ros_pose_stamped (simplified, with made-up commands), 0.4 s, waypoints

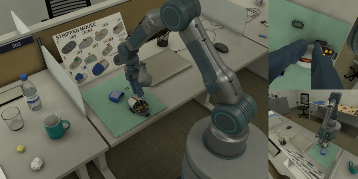R 487 90 54, -28 -4 -96, -96 1 28, 15. Base. Camera -282 645 981, 60 -41 -69, -58 -81 -3
pose: {position: {x: 0.4871, y: 0.0898, z: 0.0544}, orientation: {x: 0.699, y: -0.700, z: -0.088, w: 0.115}}
gripper: {position: 0.0146}
base: {forward: 0.0000, left: 0.0000, turn_left: 0.000}

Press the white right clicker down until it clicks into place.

pose: {position: {x: 0.4980, y: 0.1091, z: 0.0750}, orientation: {x: 0.632, y: -0.766, z: -0.070, w: 0.100}}
gripper: {position: 0.0576}
base: {forward: 0.0000, left: 0.0001, turn_left: 0.000}
